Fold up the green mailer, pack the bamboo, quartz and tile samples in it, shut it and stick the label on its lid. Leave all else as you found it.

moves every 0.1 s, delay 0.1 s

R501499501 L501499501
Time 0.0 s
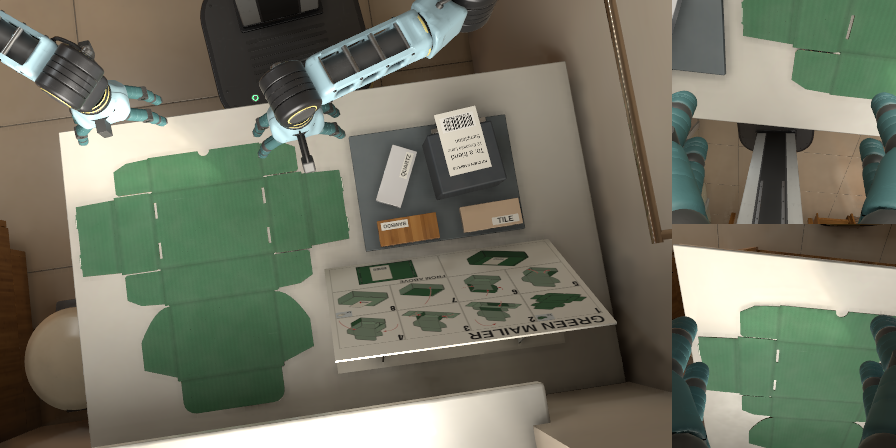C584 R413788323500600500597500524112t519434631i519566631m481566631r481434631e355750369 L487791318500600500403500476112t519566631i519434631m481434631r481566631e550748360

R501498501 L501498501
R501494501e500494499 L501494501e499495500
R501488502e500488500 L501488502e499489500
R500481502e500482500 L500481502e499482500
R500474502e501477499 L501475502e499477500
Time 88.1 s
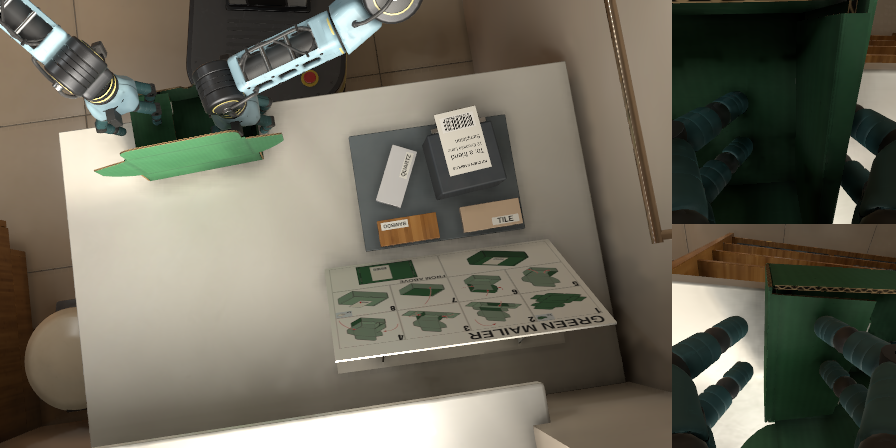C584 R413816332510599494597491523045t519469631i519529630m481534631r481469631e354753389 L460830333507600501598493516047t519531631i519468631m481468631r481531631e522754364

R495524501500505508500i500505501
R491521499499503507500i500503501
R491515499
Ri500500501
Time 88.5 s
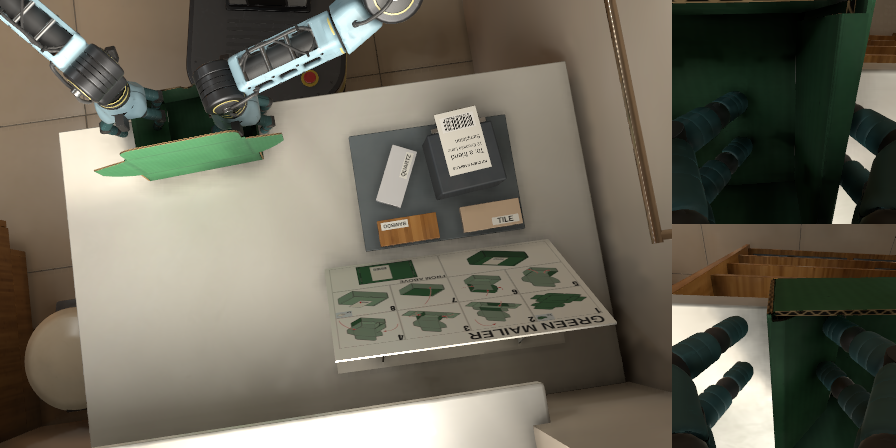C584 R411823332502600494598499519050t519469631i519535631m481532631r481469631e356755388 L460830333507600501598493516048t519531631i519468631m481468631r481531631e522754364

hold
Ri500497500m500498500 Li500493501
Rm500498501 Lm500498500
Rt500505500i500500499m500500501r500505500
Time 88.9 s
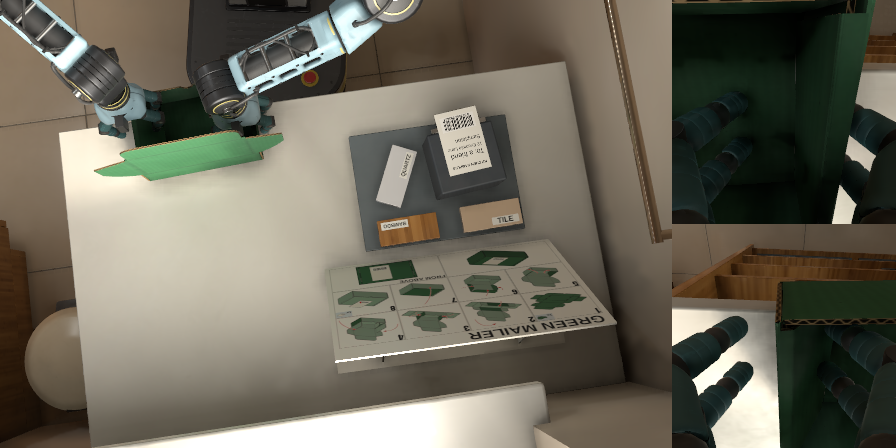C584 R410823332502600493598500519050t519469631i519534632m481532631r481469631e356755389 L460830333507600501598493516048t519531631i519468631m481468631r481531631e522754364

R499500499501500500500
R498499499502500501500t500505500r500505500
Rt500505500r500505500 L501506502500500498500m500498501
Rt500505500r500505500
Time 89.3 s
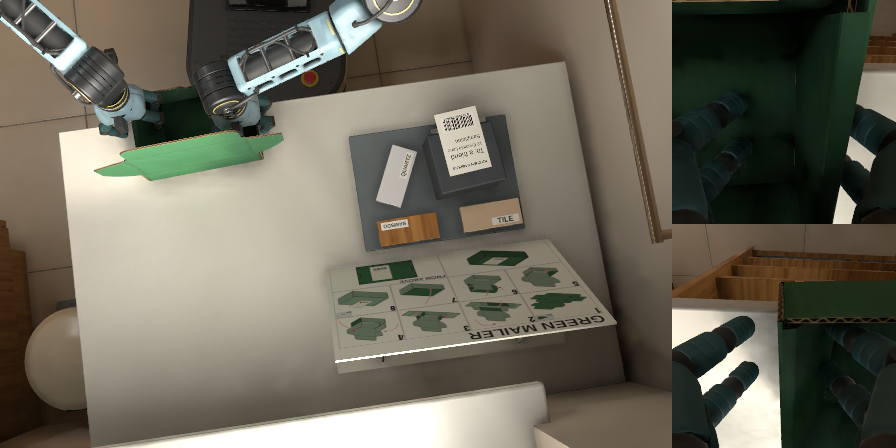C584 R410823332501600495598500519045t519475631i519536631m481534632r481474631e357755388 L460830333507600501598493516047t519531631i519468631m481468631r481531631e522754364

Rt500504500i500499500m500499499r500505500 Li500494502
Rt500504500i500499500r500505500
Rt500504500i500499500m500500499r500505500
Rt500504500i500499500r500505500
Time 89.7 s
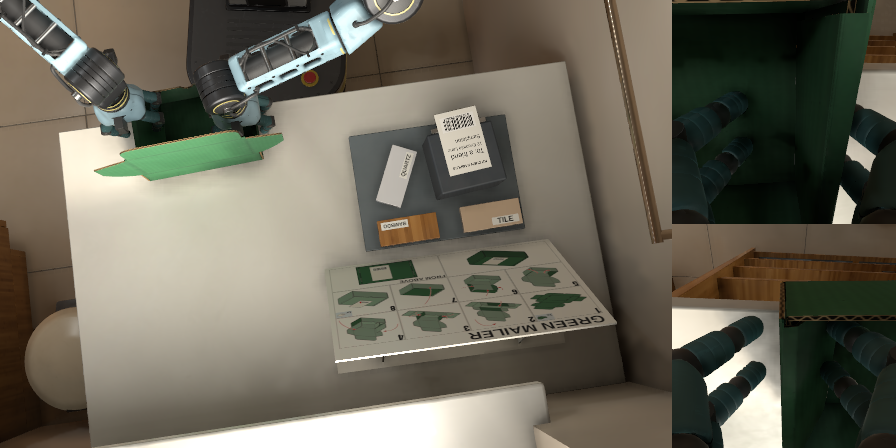C584 R410823332501600495598500519040t519480631i519536631m481535631r481480631e357755388 L460830333507600501598493516047t519531631i519468631m481468631r481531631e522754364

Rt500504500i500499500r500505500 Lm500499501
R500500500t500504500i500499500m500500501r500505500
Rt500504500i500499500r500505500 Li500494501
Rt500504500i500499500r500505500
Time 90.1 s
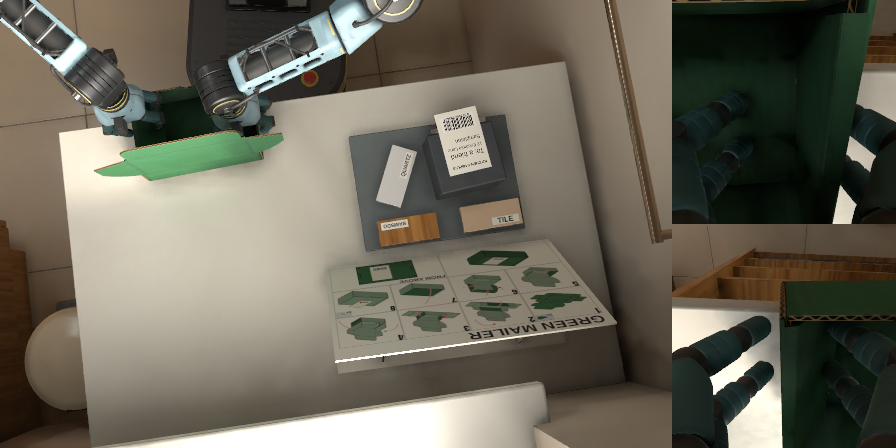C584 R410823332501600495598500519036t519485631i519537631m481536631r481486631e357755388 L460830333507600501598493516047t519531631i519468631m481469631r481531631e522754364

R500500500t500504500i500499500r500505500
R500499500t500504500m500500499r500505500 Li500494501m500498500
Rt500504500i500499500r500505500
Rt500504500i500499500r500505500
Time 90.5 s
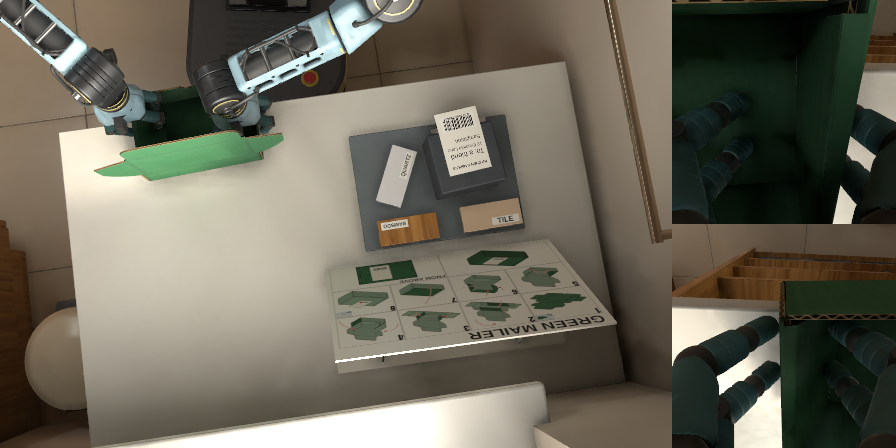C584 R410823332501600495598500519032t519490631i519538631m481537631r481491631e357755388 L460830333507600501598493516047t519531631i519468631m481469631r481531631e522754364

Rt500505500i500499500r500500499
R500499500t500505498i500490500m500490500r500509496
Rt500514492i500471494m500472494r500525486
Rt500523485i500456485m500457485r500536474
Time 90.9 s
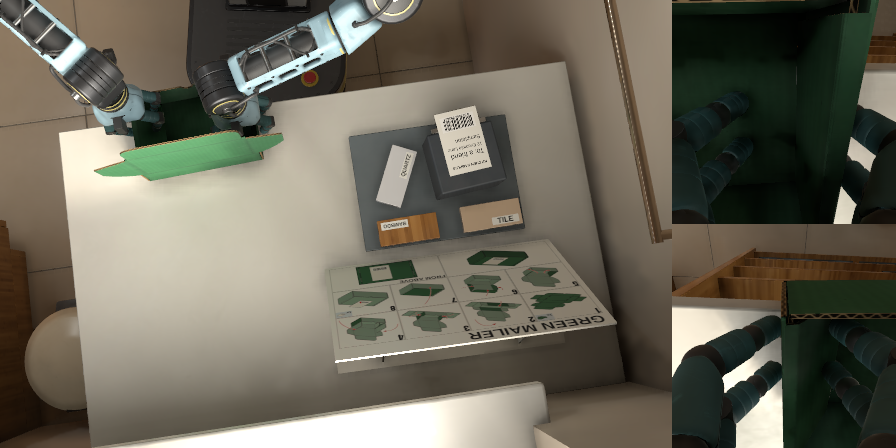C584 R409823332501600495598500519021t519494630i519531631m481530631r481495630e356755388 L460830333507600501598493516047t519531631i519469631m481469631r481531631e522754364

Rt500523483i500461483m500462483r500536470
Rt500521485i500468486m500468486
Rm500470487
Rt500516490i500478490m500477490r500530476
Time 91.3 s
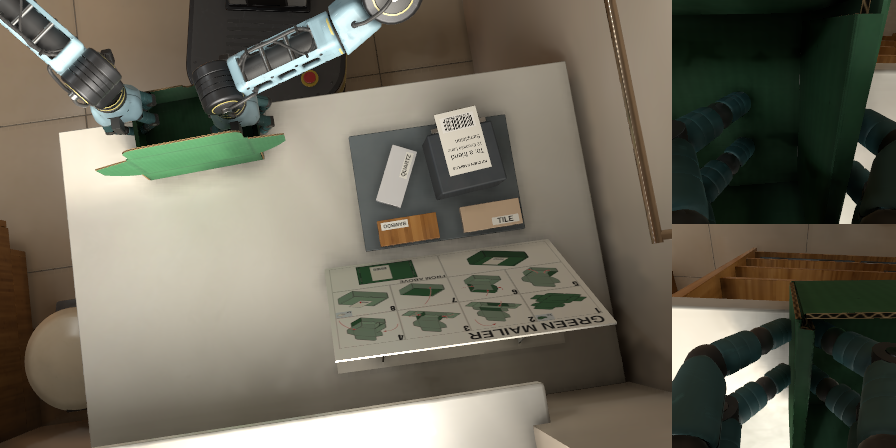C584 R409823332501600495598500518002t519500626i519518628m481518628r481500628e356755388 L460830333507600501598493516045t519531631i519470631m481470631r481531631e522754364

Rt500513492i500480492m500480492r500527479 Lm500496501
Rt500509495i500488496m500487496r500521486 Li500492502
Rt500506497i500493498m500492498r500517489 Li500491502
R505500501500499501500t500504498i500497499m500496499r500514492 Lm500495502
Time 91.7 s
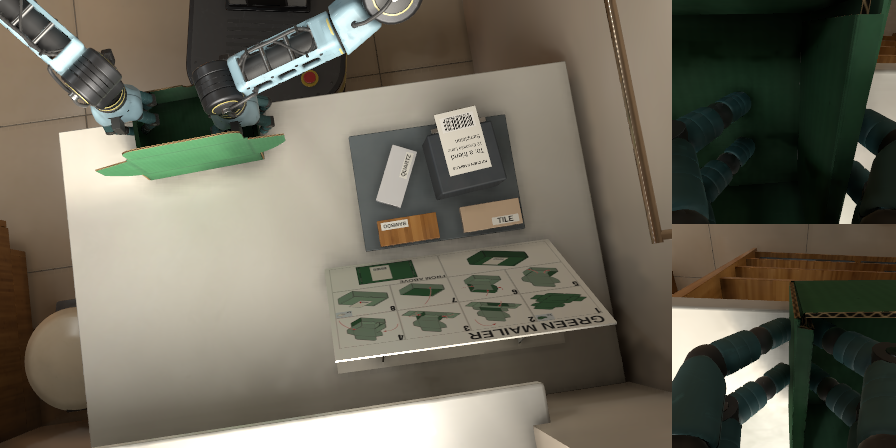C584 R409823332501600495598500518004t519499627i519519629m481519629r481499628e356755388 L460830333507600501598493516045t519531631i519470631m481470631r481531631e522754364

R505501501499500502500t500503499i500499500m500498500r500512493
R505501501499500503500t500502499i500501500m500499500r500510494 Li500490502
R505501501499500504500t500502499i500501500m500501500r500509495 Lm500494501
R505503501499500504500t500501500i500502500m500501500
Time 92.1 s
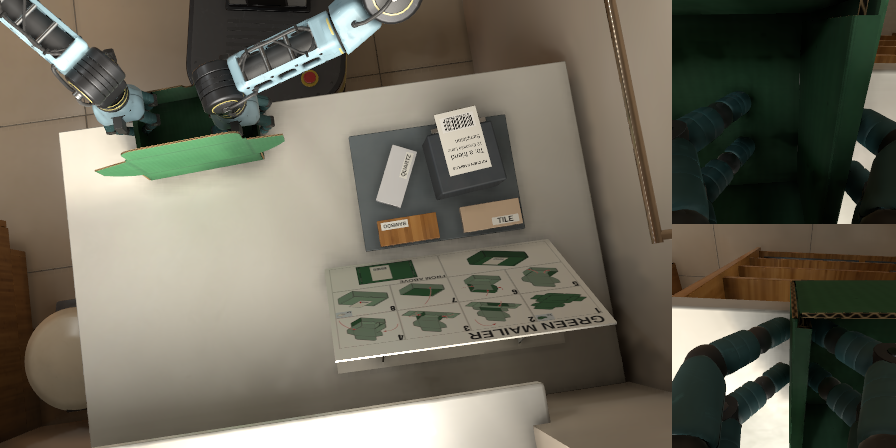C584 R409823332497600494598504518007t519498628i519521629m481521629r481498629e357755388 L460830333507600501598493516046t519531631i519470631m481470631r481531631e522754364

R505504501499500504500m500501500r500508495
R505504501499500504500t499501500i500499500m500502500r500508496 Lm500494501
R505504501500500504500i500499500m500499500r500507497 Li500489501
R504504501500499503500i500500501m500499500r500506497 Lm500493501
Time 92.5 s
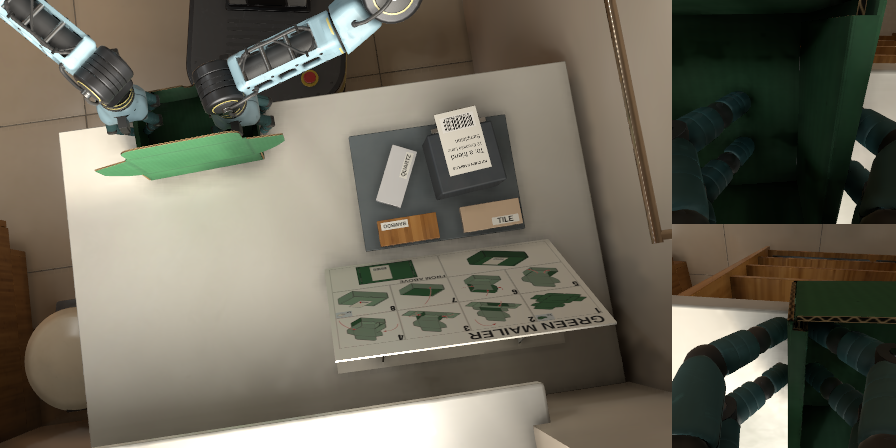C584 R409824332492599493598509518008t518497628i519522629m481522629r481498629e359756387 L460830333507600501598493516046t519531631i519470631m481470631r481531631e522754364

R504503501t500501499i500501500
Rm500501500
Li500489501
Rt500501500
Rt500503499i500497499m500497499r500510495 L501505502t500506501i500482500m500487500r500506500
